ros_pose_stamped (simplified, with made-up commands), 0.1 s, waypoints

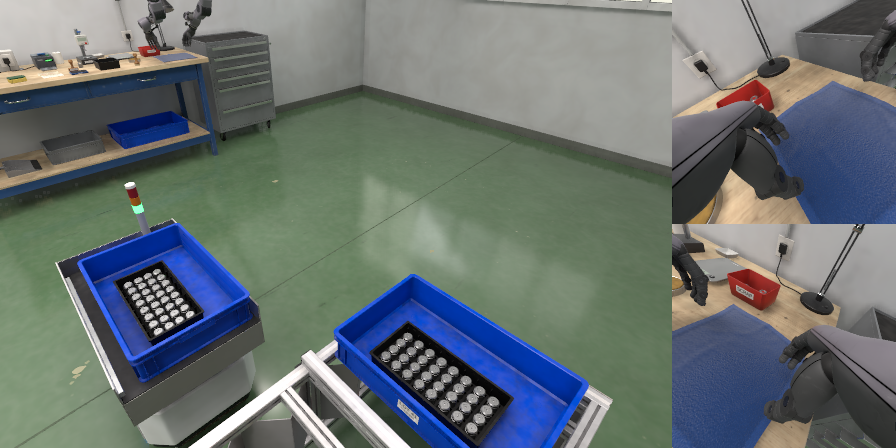R 548 -116 487, -14 27 -95, 97 22 -8, 58, tips 15 10 125, 24 83 125, 5 84 125, -14 84 122, -36 83 109. L 546 119 486, -13 -26 -96, -98 20 8, 58, tips 15 -11 124, 24 -83 126, 5 -84 125, -14 -84 122, -36 -84 109. Base. Camera -3012 1079 1046, 65 -51 -56, -62 -78 0
right_pose: {position: {x: 0.5480, y: -0.1157, z: 0.4868}, orientation: {x: -0.622, y: -0.768, z: -0.060, w: 0.141}}
right_gripper: {position: 0.0582}
right_thumb: {thumb_x: 0.0154, thumb_y: 0.0103, thumb_z: 0.1245}
right_index: {index_x: 0.0238, index_y: 0.0834, index_z: 0.1252}
right_middle: {middle_x: 0.0050, middle_y: 0.0836, middle_z: 0.1252}
right_ring: {ring_x: -0.0141, ring_y: 0.0840, ring_z: 0.1218}
right_little: {little_x: -0.0357, little_y: 0.0835, little_z: 0.1093}
left_pose: {position: {x: 0.5465, y: 0.1190, z: 0.4865}, orientation: {x: 0.628, y: -0.764, z: 0.060, w: 0.137}}
left_gripper: {position: 0.0580}
left_thumb: {thumb_x: 0.0152, thumb_y: -0.0106, thumb_z: 0.1244}
left_index: {index_x: 0.0238, index_y: -0.0834, index_z: 0.1257}
left_middle: {middle_x: 0.0050, middle_y: -0.0838, middle_z: 0.1253}
left_ring: {ring_x: -0.0141, ring_y: -0.0838, ring_z: 0.1217}
left_little: {little_x: -0.0357, little_y: -0.0836, little_z: 0.1091}
base: {forward: 0.0000, left: 0.0000, turn_left: 0.000}

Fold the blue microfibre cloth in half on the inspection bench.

right_pose: {position: {x: 0.5521, y: -0.1163, z: 0.4717}, orientation: {x: -0.621, y: -0.769, z: -0.061, w: 0.140}}
right_gripper: {position: 0.0578}
right_thumb: {thumb_x: 0.0154, thumb_y: 0.0094, thumb_z: 0.1246}
right_index: {index_x: 0.0239, index_y: 0.0838, index_z: 0.1253}
right_middle: {middle_x: 0.0050, middle_y: 0.0836, middle_z: 0.1248}
right_ring: {ring_x: -0.0143, ring_y: 0.0838, ring_z: 0.1218}
right_little: {little_x: -0.0354, little_y: 0.0836, little_z: 0.1093}
left_pose: {position: {x: 0.5504, y: 0.1190, z: 0.4724}, orientation: {x: 0.629, y: -0.763, z: 0.060, w: 0.136}}
left_gripper: {position: 0.0578}
left_thumb: {thumb_x: 0.0153, thumb_y: -0.0103, thumb_z: 0.1244}
left_index: {index_x: 0.0239, index_y: -0.0835, index_z: 0.1257}
left_middle: {middle_x: 0.0050, middle_y: -0.0853, middle_z: 0.1253}
left_ring: {ring_x: -0.0143, ring_y: -0.0836, ring_z: 0.1217}
left_little: {little_x: -0.0356, little_y: -0.0842, little_z: 0.1089}
base: {forward: 0.0002, left: 0.0004, turn_left: 0.000}
